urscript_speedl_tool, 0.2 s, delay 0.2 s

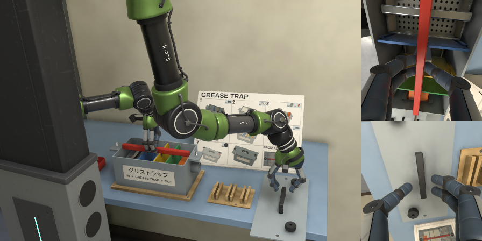R 297 752 1066, -9 100 3, -94 -9 32, 32, tips 0 -25 145, 12 24 147, -12 23 146. L -140 687 1259, -1 100 -8, 33 8 94, 7, tips 0 10 145, 12 -14 146, -12 -14 146. Base. Camera 831, -3 42 91, 100 6 0

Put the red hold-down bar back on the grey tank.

speedl(in_tool([0.000, 0.000, 0.000, 0.00, 0.00, 0.00]), a=5) # right
rq_move(192) # right
set_thumb([0.000, 0.000, 0.000]) # right
set_index([0.000, 0.000, 0.000]) # right
set_middle([0.000, 0.000, 0.000]) # right
speedl(in_tool([0.000, 0.000, 0.009, 0.00, 0.00, 0.00]), a=5) # left
rq_move(255) # left
set_thumb([0.000, 0.000, 0.000]) # left
set_index([0.000, 0.000, 0.000]) # left
set_middle([0.000, 0.000, 0.000]) # left
set_base([0.000, 0.000, 0.00])
